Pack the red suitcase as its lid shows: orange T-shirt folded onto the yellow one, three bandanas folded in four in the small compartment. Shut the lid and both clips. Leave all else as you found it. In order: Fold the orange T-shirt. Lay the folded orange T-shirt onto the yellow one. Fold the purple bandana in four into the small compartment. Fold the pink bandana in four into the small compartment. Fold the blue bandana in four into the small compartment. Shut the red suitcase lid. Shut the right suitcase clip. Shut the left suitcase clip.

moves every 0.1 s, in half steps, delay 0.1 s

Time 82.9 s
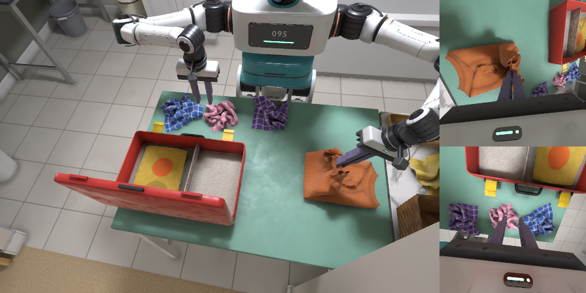C560 R463693412500600500402500519033e403644453 L571702349452587509414451516004e648651402

L536526492500498508500
L534526494500498508500
L532526494502500508500
L530528494502500506500
L528528494500500506500
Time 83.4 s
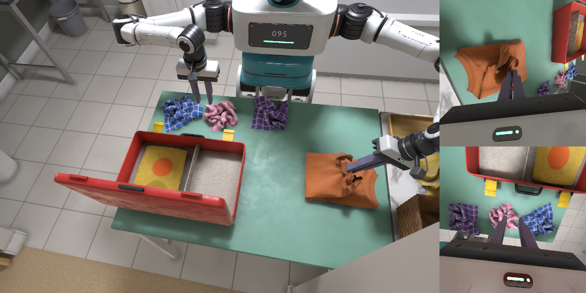C560 R463693412500600500402500519033e403644453 L580710347445583510418444515004e652655406

L526526496500500506500
L524524497502500506500e504504504
L524524495502500506500e502500502
L520522495500500504500e502506504
L512514497
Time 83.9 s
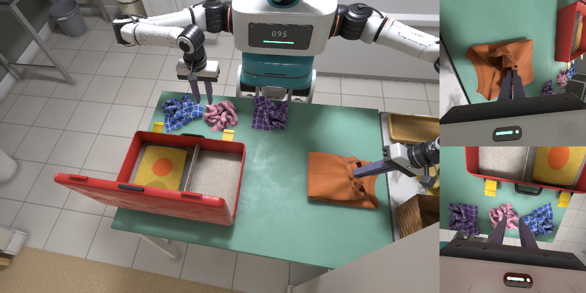C560 R463693412500600500402500519033e403644453 L587717346441580511422440514004e654657408

hold
hold
L500500500500500502500
hold
hold
hold
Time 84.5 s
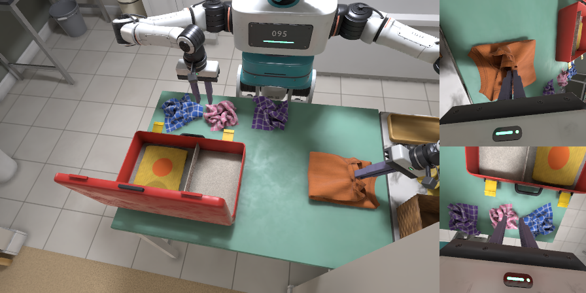C560 R463693412500600500402500519033e403644453 L588718345440579511422439515004e654658408

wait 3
L506504500
L512508497500500502500
L516512497502500504500
L518514497502500506500
L518514497500500506500
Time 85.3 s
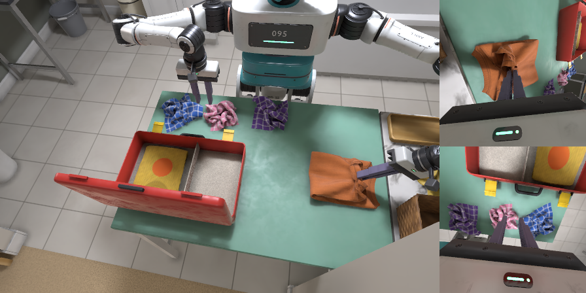C560 R463693412500600500402500519033e403644453 L591720345439578512423437514004e654659408

L520514497500500504500
L520514495500500504500
L518514495500500504500
L514512497500500504500
L512510497
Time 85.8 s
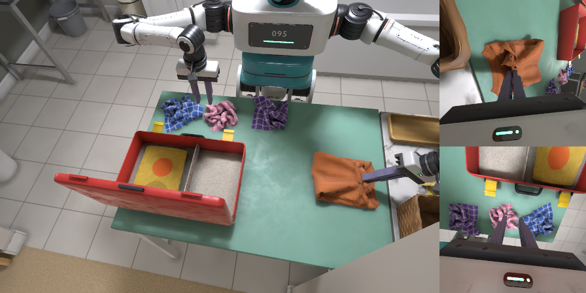C560 R463693412500600500402500519033e403644453 L596724344435575512426434514004e654661409

L508506498500500502500
hold
hold
hold
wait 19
L496498502500500498500
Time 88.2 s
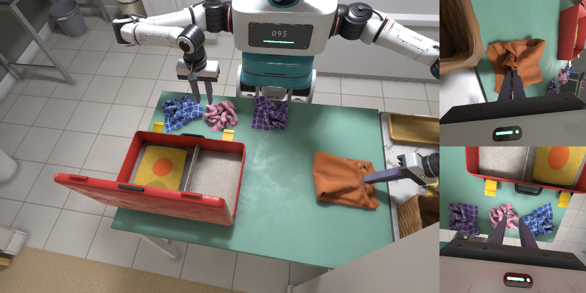C560 R463693412500600500402500519033e403644453 L597725344434574512427433514004e654662408

L490498503500500496500
L490496503500500494500
L494496502500502492520
hold
L500498500500500498500
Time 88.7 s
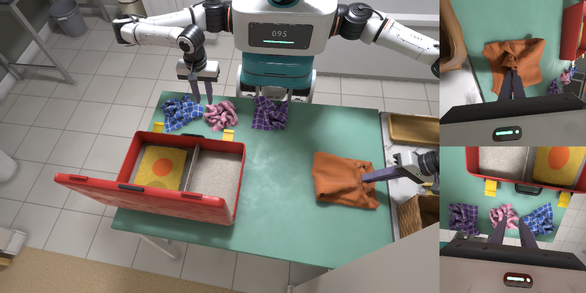C560 R463693412500600500402500519033e403644453 L595724344438578512424437515004e654661408

L500500500
L500498500500500498512
L502492500497500488500
L502484500495500478500
L504478500494500472500
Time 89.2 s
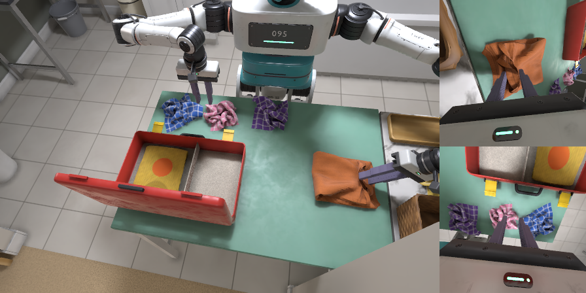C560 R463693412500600500402500519033e403644453 L596723344443582511420442515036e654660408

L504474500494500470514
Re500502500 L500468498494500468500e491470489
L496464500494500468520e487468485
L488462505494500468500e481470479
L481462509494500468500
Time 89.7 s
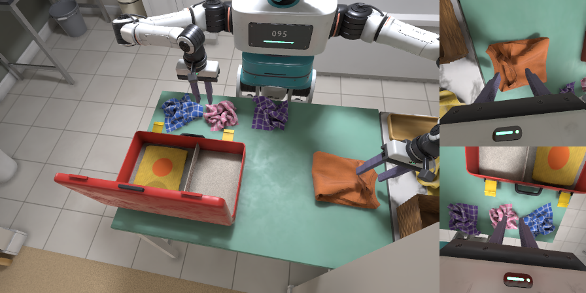C560 R463693412500600500402500519033e403644453 L595714344469595506407468517070e653653407

L473462512494500468500
L469466512494500470500
L479482509497500482500
L494494502
hold
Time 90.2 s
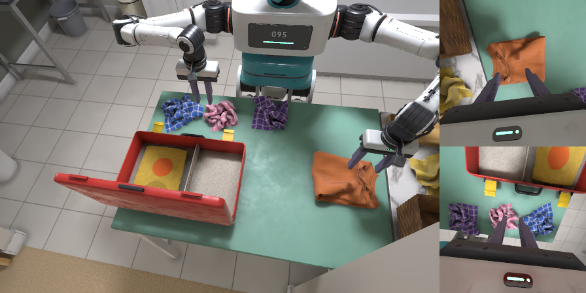C560 R463693412500600500402500519033e403644453 L589707347492600501402492518070e646646400

L500500500
hold
hold
B499500495
B498500481
R498500502 L498500500 B497500463
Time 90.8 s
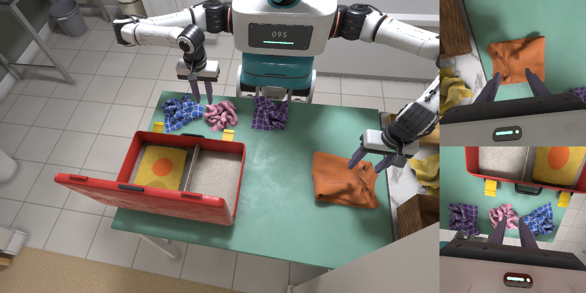C560 R463693412500600500402500519033e403644454 L589707346491600502402491519070e646646400

L496500500 B496500449
L496500500500502498500 B495500443
B495500446
L500500500500500500500 B495500457
L502500500 B497500475
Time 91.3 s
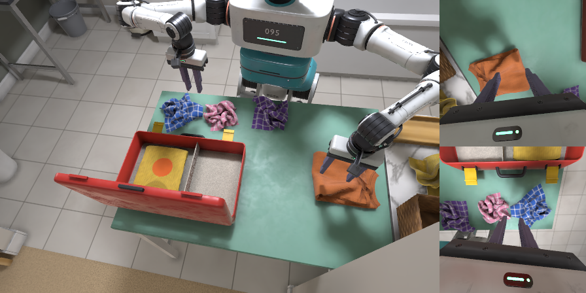C560 R452693429500600500407500536033e401645481 L564707342493600503407492537070e629646384

hold
R502500498 L504500498
hold
hold
hold
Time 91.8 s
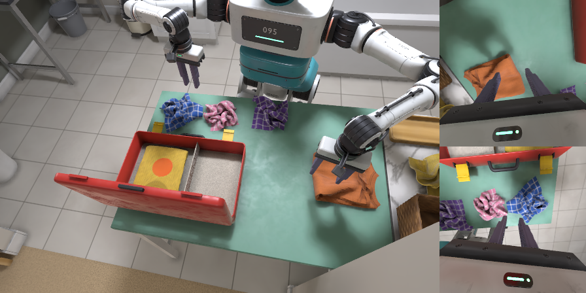C560 R450693433500600500408500540033e401645487 L559707341492600504409491540070e626646381

hold
R513502489500510500513 L502500500500504500490
R525502476500518498500 L506502502500508500500
R530502470500522498500 L508502501500510500500
R532504470500524498500 L508502501500512500500
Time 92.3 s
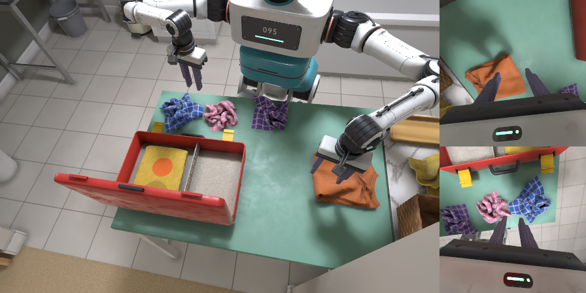C560 R454693430501600500412501548034e402644483 L560707341492600504410491544070e626647381

R534504470500524496500 L506500502498512500500
R534504468500526496500 L508502501498512498500
R536504468500528496500 L508502501500512498500
R538506468500528496500 L508502501500512500500
R538506466500528496500e518488461 L508502501500512500500
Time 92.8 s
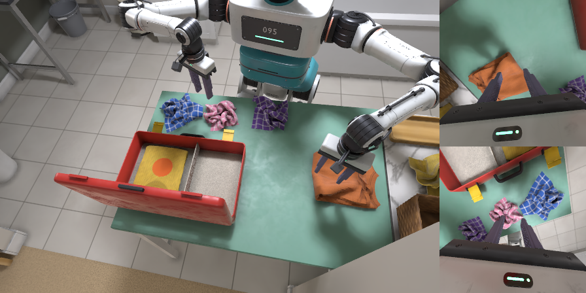C560 R463694422503600500427503568046e405642471 L562707342494600504416492554060e627647381

R538504466498528496500 L508502501498514500500
R538504464498530498500 L510502501498514500500
R540504463500532496500 L510500503500514500500
R542506465500532496500 L510502503500514500500
R542506465500532496500 L508502501500514500500
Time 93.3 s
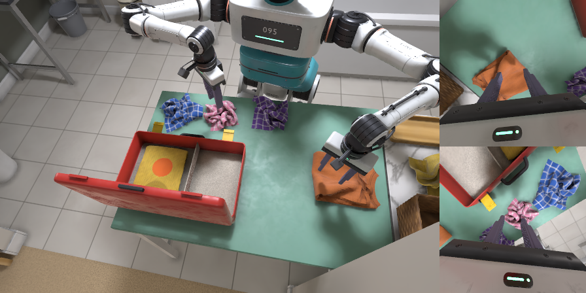C560 R474696412506600498450504586046e411639460 L564708342494600504424493564060e629648383

R542506465500532496500 L510502501498514498500
R542506465498532496500 L510502501498516498500
R542506467498534496500 L510502503500516500500
R542506467500534496500e528490468 L510502503500516500500
R542508467500534496500e528488470 L510502503500516500500
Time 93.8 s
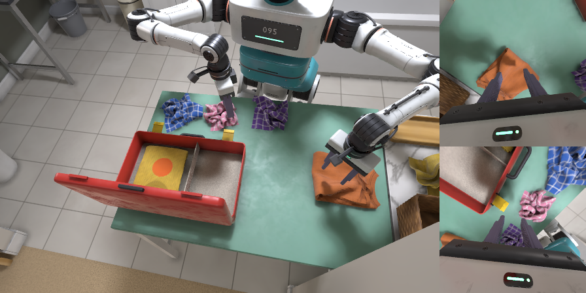C560 R486697403508600496479506598046e418638450 L567708343495600504434494575060e631648384

R542508469498536496500 L510502503500516500500
R542506471498536496500 L512502503498516498500
R542506471500536496500 L512504501498516498500
R542508471500536496500 L510502501500516500500
R539508476498534496500 L510502501500516500500
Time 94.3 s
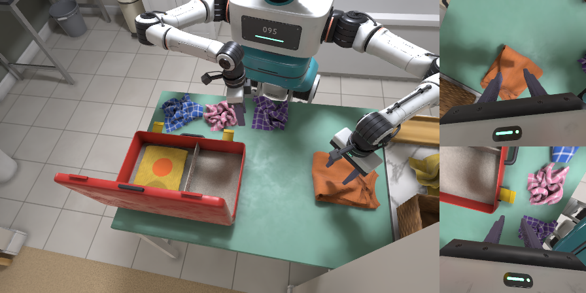C560 R497699395510599493513506599046e427636441 L570709344496600503446495584060e633649385

R523504487498520496500
R508500496
L500500500
R500500500500500500500
R500500500
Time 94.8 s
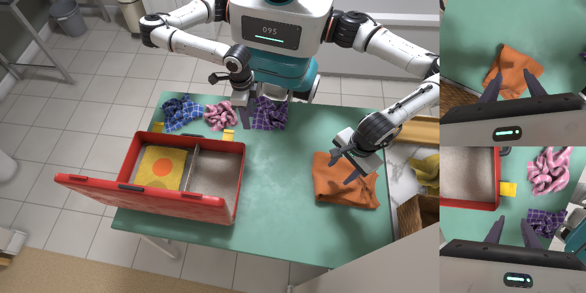C560 R502700392511599491525506597046e431636438 L571709344497600504451495587060e634649385

R502500498500502500500 L500500500500502500500
R515504491502514496500 L504500502498508500500
R533508482505528490500 L510502503498514500500
R541510477505534488500 L512504503500516500500
R543508477505534486500 L510502503500516498500
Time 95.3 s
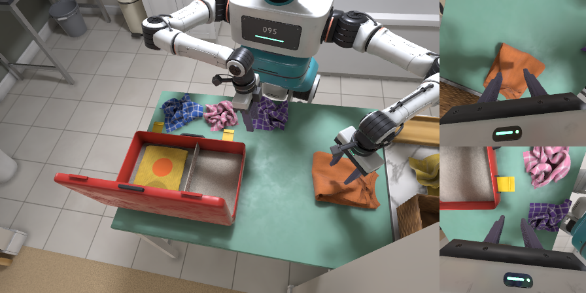C560 R506701390514599492539502592046e433636436 L572709344497600503457496590060e635649386

R541508479503532486500 L510502503498516498500
R539508480503532486500 L510502501498516500500
R539510480503534488500 L512502501500516500500
R539510478505534486500 L510502501500516500500
R537510480503532486500 L510502503498516500500
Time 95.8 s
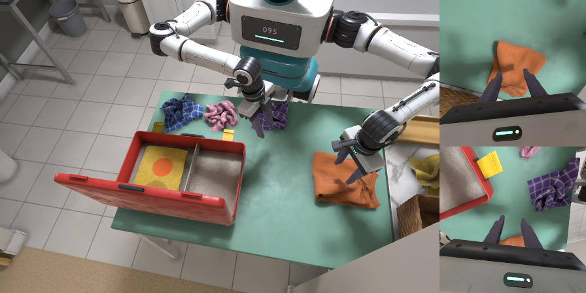C560 R517704384523597490565492575046e438639432 L575710345498600503471497596060e637650388

R535508482503532488500 L510502503498516500500
R535508484503530488500 L510502501500516498500
R535510482503530486500 L510502501500516498500
R533510482503532486500e512502493 L510502501500514500500
R533510484503530488500 L510502503500514500500
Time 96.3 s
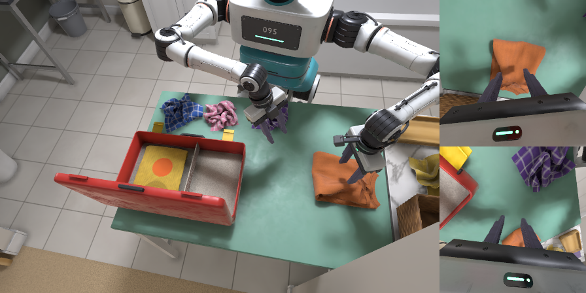C560 R527706379532594486583480552046e442642429 L578710346499600502486498599060e638651389

R533508486503530488500 L510502503498514500500
R531510486503530488500 L510502503498514500500
R529510488503528490500 L508502501500514500500
R527508488503526490500 L508502501500514498500
R527508490503526488500 L508502501500514498500
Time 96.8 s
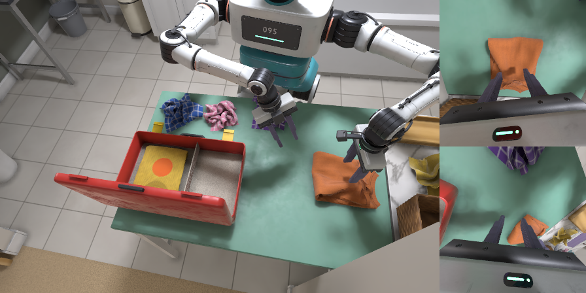C560 R536709375537591480591469527046e446643427 L581711346499600501500499600060e640651391

R527508490503526488500 L508502503498512500500e506492508
R526508492503524490500 L510502501498512500500e509492509
R524508493503524492500 L508500501500512500500e506500506
R524508493503524492500 L508502501500512500500
R522508493501522490500 L508502501500510500500
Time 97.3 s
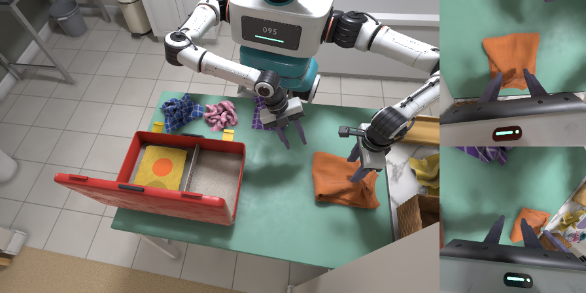C560 R543711373540588474592460504046e449644425 L583711347500600500512500599060e642651393

R520508495501520490500 L506502502500510500500
R518508497503518492500 L506500502500508500500
R512504497502512496500 L504500500498506500500
hold
hold
